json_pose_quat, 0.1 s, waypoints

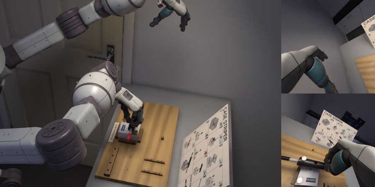R 750 -66 164, 3 1 -100, 80 -61 2, 5, tips 21 45 153, 34 70 155, 9 71 154. L 939 196 478, -16 34 -93, -99 -4 15, 119, tips 21 14 152, 30 -130 154, 6 -130 154. Base. Camera 548 -1090 1157, 17 76 -63, 98 -17 6
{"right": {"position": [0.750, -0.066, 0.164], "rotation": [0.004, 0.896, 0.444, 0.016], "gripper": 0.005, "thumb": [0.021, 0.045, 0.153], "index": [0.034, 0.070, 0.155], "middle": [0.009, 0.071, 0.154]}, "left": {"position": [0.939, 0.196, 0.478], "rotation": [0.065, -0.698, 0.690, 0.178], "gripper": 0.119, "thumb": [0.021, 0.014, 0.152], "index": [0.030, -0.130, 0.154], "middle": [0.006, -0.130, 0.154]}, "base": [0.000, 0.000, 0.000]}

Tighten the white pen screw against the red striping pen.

{"right": {"position": [0.752, -0.067, 0.165], "rotation": [0.012, 0.949, 0.314, 0.006], "gripper": 0.000, "thumb": [0.024, 0.054, 0.151], "index": [0.033, 0.064, 0.153], "middle": [0.009, 0.068, 0.152]}, "left": {"position": [0.939, 0.195, 0.477], "rotation": [0.062, -0.698, 0.692, 0.173], "thumb": [0.021, 0.013, 0.152]}}
